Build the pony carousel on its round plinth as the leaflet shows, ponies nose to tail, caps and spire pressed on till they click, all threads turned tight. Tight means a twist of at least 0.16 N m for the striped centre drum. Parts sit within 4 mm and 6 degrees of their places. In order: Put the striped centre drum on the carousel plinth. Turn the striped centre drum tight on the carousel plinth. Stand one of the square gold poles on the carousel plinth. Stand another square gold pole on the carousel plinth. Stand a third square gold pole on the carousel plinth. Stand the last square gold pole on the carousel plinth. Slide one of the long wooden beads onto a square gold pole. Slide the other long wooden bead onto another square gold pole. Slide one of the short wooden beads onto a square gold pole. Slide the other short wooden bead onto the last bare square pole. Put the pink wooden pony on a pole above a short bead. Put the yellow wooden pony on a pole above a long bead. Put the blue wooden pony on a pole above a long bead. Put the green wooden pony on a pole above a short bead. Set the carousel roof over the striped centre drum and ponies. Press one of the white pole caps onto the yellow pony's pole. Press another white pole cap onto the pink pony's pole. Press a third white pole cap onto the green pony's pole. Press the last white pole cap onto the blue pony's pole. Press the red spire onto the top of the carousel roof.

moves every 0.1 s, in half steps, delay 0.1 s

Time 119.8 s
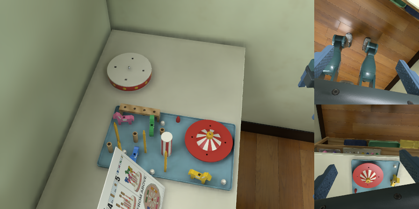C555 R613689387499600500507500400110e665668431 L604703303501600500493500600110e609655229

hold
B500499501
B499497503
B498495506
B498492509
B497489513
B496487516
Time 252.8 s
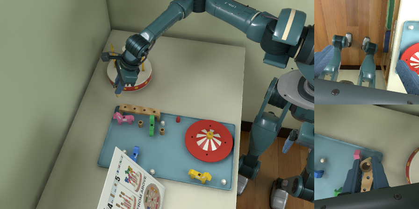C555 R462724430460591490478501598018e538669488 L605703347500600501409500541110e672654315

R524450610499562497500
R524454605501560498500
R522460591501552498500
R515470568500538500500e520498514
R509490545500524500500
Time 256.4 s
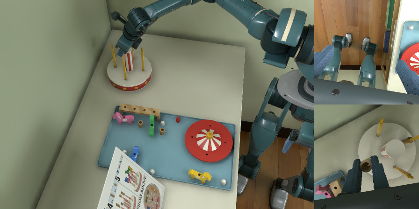C555 R464719469464592518544500590018e549666497 L605703347500600501409500541110e672653315

hold
hold
R500504500
R501508498
R501512498
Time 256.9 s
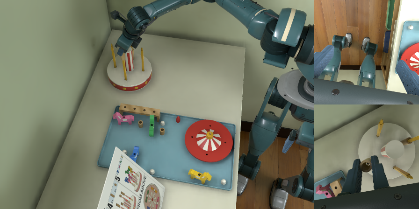C555 R464719469464592518544500590018e549666497 L605703347500600501409500541110e672653315

R501514498
R502514501
hold
R499514502
hold
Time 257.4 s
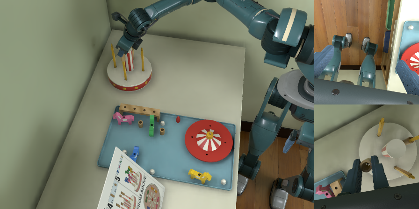C555 R464720469463591518544501590018e549666498 L605703346500600501409500541110e672653315

R501512503
R501502503
R501492503
R499492502
hold
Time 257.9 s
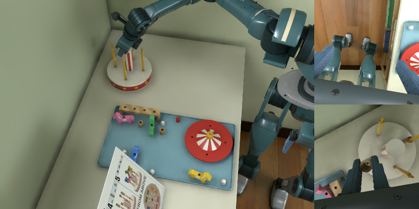C555 R464719469464592518544500590018e549666497 L605703347500600501409500541110e672653315

R500498500
hold
hold
R500504500
R498508499
R498514499
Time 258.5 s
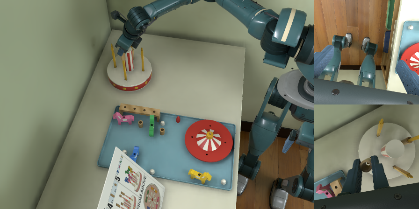C555 R464719469464592518544500590018e549666497 L605703347500600501409500541110e672653315

R500516500
R500510500
hold
hold
R500518500e498508499
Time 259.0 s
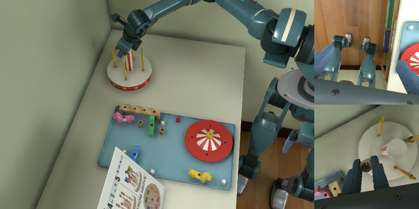C555 R464721469464592518544500590018e549666497 L605703347500600501409500541110e672653315

R500536500e499516502
R500548500e498512499
R503552499
R502552501
R502554501
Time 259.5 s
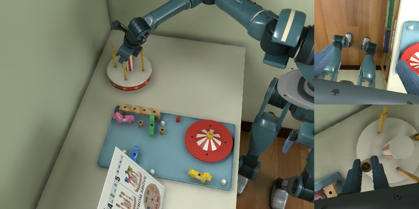C555 R464731469464592518545500590018e548668497 L605703347500600501409500541110e672654315

R500554500
R503554499
R503552499e492512494 Le500498500
R502546501
R500536500
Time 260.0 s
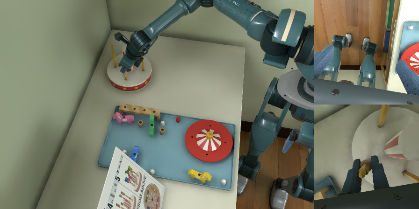C555 R464745469464592518545500589018e545670495 L605703347500600501409500541110e672654315

R500524500
R502512501
hold
hold
R501500498498500499513
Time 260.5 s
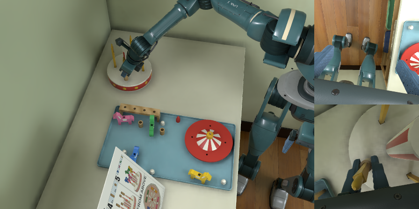C555 R464751469464591518545500589018e544671494 L605703347500600501409500541110e672653315

hold
hold
R500500500
R499496502
R500478500
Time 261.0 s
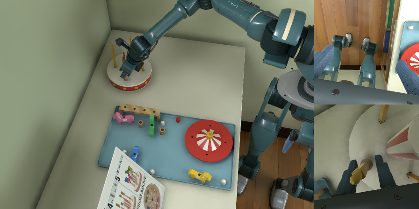C555 R464751469464592517545501589031e544671494 L605703347500600501409500541110e672653315

R500452500
R500420500e517488515
R498396499e517488515
R498392499e513490511
R500404496e508488506 Le500498500
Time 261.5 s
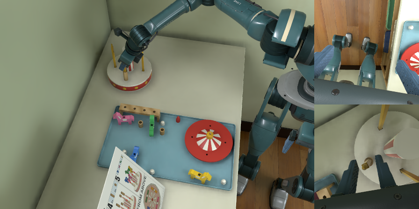C555 R464735469464592517545501590031e548668497 L605703347500600501409500541110e672654315

R506438487e502490501
R515470474502498501500e500496500
R528502452502494501500
R542526429500490500500
R553544410500490500500
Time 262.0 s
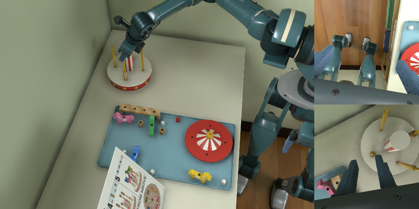C555 R468721463463591517543500590031e549666498 L605703347500600501409500541110e672653315

R560550398500488500500e478506485
R564552393500488500500e470510479
R563548395500488500500
R564550393498488499500
R563550395498488499500
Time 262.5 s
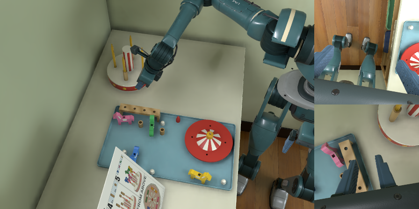C555 R484733437461591514533500594031e543667493 L605703347500600501409500541110e672653315

R562548397500488500500
R561546399500488500500
R554538413500490500500
R544532430498492499500
R528528458498494499500
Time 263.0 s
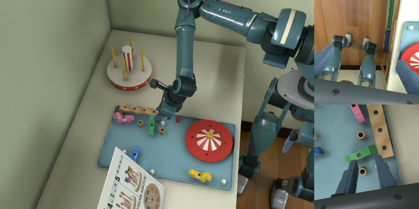C555 R500745410459591510523499597031e528668475 L605703347500600501409500541110e672653315

R513526482
R504516493
hold
hold
hold
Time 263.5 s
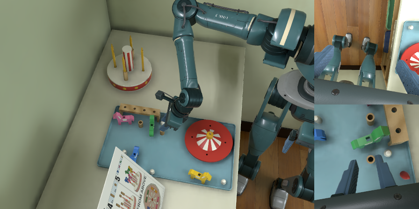C555 R503750404459591509521500598031e524669468 L605703347500600501409500541110e672653315

R497514505
R493530510
R494546508
R498552504
R499546502
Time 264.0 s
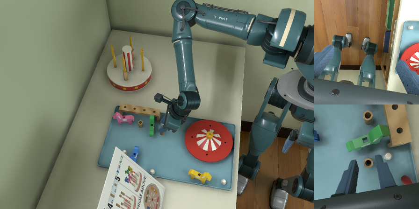C555 R502758406459591509521500598031e524670467 L605703347500600501409500541110e672653315

R499536502
R502528501
R502522501
hold
R500502500
